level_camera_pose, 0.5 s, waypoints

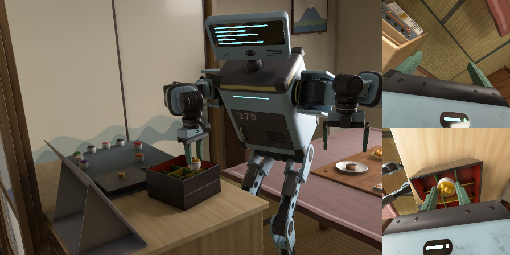R -17 459 1267, 0 100 1, -68 1 -73, 43. L 488 425 1207, 0 100 -1, 93 0 -38, 110. Base. Camera 613, -2 26 97, 100 6 0
R496615567500600501432501427043 L622606552500600499593500462110 B500500500

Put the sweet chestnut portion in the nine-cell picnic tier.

R496627567500600501432501427039 L622607552500600500593500462110
